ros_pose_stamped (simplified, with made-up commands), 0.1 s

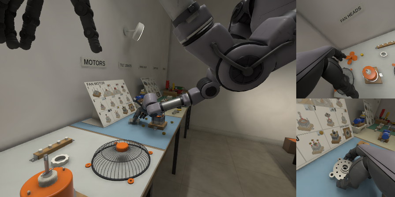R 506 -514 20, 47 -4 -88, -9 -100 0, 64, tips 15 9 125, 24 88 126, 5 89 125, -12 41 58, -27 38 53. L 602 157 394, 0 0 -100, -100 0 0, 96, tips 15 12 123, 26 -105 124, 5 -106 125, -16 -106 122, -40 -102 103. Base. Camera 468 399 360, -5 -98 -20, -100 4 5
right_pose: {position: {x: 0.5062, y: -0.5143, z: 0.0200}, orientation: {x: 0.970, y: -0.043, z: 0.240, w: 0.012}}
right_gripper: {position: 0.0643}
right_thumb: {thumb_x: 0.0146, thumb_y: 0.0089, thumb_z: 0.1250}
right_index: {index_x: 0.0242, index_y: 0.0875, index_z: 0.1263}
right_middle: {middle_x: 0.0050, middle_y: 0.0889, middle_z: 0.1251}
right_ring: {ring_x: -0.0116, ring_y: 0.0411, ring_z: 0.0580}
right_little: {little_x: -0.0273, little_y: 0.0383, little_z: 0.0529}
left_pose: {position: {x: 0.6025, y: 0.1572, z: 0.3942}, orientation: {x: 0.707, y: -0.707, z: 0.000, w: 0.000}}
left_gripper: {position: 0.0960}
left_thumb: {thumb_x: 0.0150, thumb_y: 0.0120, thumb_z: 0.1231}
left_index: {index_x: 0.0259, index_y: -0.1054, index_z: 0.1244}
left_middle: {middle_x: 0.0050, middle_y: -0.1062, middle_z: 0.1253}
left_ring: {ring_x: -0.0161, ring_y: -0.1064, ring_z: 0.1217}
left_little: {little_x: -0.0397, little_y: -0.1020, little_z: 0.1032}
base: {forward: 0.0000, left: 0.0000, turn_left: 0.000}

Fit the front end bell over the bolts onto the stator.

right_pose: {position: {x: 0.5055, y: -0.5149, z: 0.0290}, orientation: {x: 0.970, y: -0.043, z: 0.241, w: 0.011}}
right_gripper: {position: 0.0499}
right_thumb: {thumb_x: 0.0176, thumb_y: 0.0413, thumb_z: 0.1193}
right_index: {index_x: 0.0233, index_y: 0.0716, index_z: 0.1254}
right_middle: {middle_x: 0.0050, middle_y: 0.0698, middle_z: 0.1221}
right_ring: {ring_x: -0.0114, ring_y: 0.0413, ring_z: 0.0576}
right_little: {little_x: -0.0273, little_y: 0.0391, little_z: 0.0513}
left_pose: {position: {x: 0.6024, y: 0.1572, z: 0.3942}, orientation: {x: 0.707, y: -0.707, z: 0.000, w: 0.000}}
base: {forward: 0.0000, left: -0.0001, turn_left: 0.000}
